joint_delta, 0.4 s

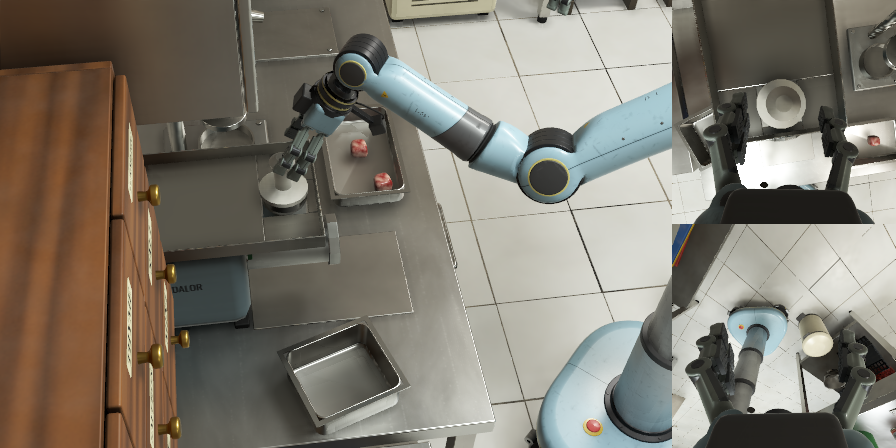R joints 29 0 86 0 -115 0, 515 -241 1100, 0 0 -100, 0 -100 0, 104. L joints 42 32 68 15 -85 20, 627 564 1209, 41 28 -87, 57 -82 0, 74. Torso joints 704. Camera -97 1392 2333, 39 -51 -76, -79 -61 1

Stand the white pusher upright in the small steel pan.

L521482402481579480494
